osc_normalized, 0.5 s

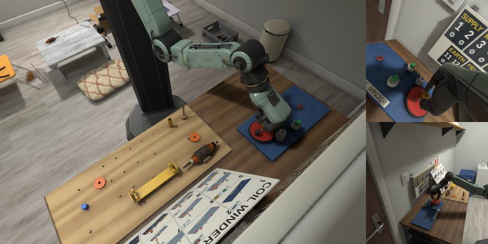R 608 369 82, 0 0 -100, 85 53 0, 11, tips 20 36 148, 21 77 150, 8 54 76, -13 52 67. Base. Camera 902 35 673, -54 9 -84, 23 97 -5

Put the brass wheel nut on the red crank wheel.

[0.000, -0.002, -0.025, 0.000, 0.000, 0.000, 1.00, 0.000, 0.000, 0.000, 0.000, 0.000, 0.000, 0.000, 0.000, 0.000, 0.000, 0.000, 0.000, 0.000, 0.000, 0.000]
